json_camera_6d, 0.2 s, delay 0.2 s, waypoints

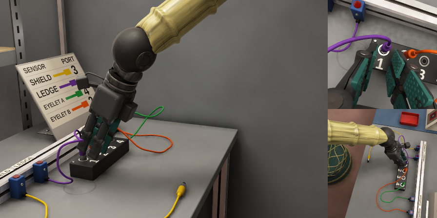R -151 76 811, -41 82 40, 35 -26 90, 25. Camera 375, 0 -96 -28
{"arm": {"position": [-0.151, 0.076, 0.811], "rotation": [-0.840, -0.511, 0.181, 0.352, -0.261, 0.899], "gripper": 0.025}}

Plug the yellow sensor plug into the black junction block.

{"arm": {"position": [-0.100, 0.052, 0.780], "rotation": [-0.917, -0.394, 0.069, 0.258, -0.449, 0.856], "gripper": 0.034}}
